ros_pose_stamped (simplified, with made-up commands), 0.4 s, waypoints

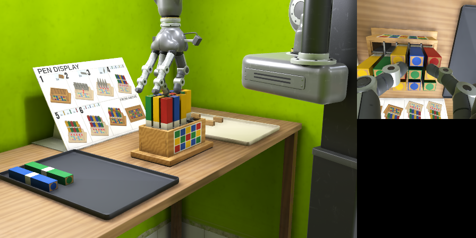R 432 192 220, -6 2 -100, -36 93 4, 33, tips 0 -29 176, 30 114 166, 0 28 178, -30 115 165. Base. Camera -644 863 433, 82 -53 -24, -54 -84 0
pose: {position: {x: 0.4318, y: 0.1922, z: 0.2202}, orientation: {x: 0.186, y: -0.982, z: -0.017, w: 0.029}}
gripper: {position: 0.0332}
thumb: {thumb_x: 0.0000, thumb_y: -0.0288, thumb_z: 0.1761}
index: {index_x: 0.0303, index_y: 0.1140, index_z: 0.1655}
middle: {middle_x: 0.0000, middle_y: 0.0277, middle_z: 0.1785}
ring: {ring_x: -0.0303, ring_y: 0.1150, ring_z: 0.1650}
base: {forward: 0.0000, left: 0.0000, turn_left: 0.000}

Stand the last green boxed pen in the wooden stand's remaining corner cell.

pose: {position: {x: 0.4280, y: 0.2192, z: 0.2425}, orientation: {x: 0.186, y: -0.982, z: -0.017, w: 0.029}}
gripper: {position: 0.0335}
thumb: {thumb_x: 0.0000, thumb_y: -0.0290, thumb_z: 0.1760}
index: {index_x: 0.0303, index_y: 0.1239, index_z: 0.1573}
middle: {middle_x: 0.0000, middle_y: 0.0279, middle_z: 0.1784}
ring: {ring_x: -0.0303, ring_y: 0.1247, ring_z: 0.1566}
base: {forward: 0.0002, left: 0.0000, turn_left: -0.001}
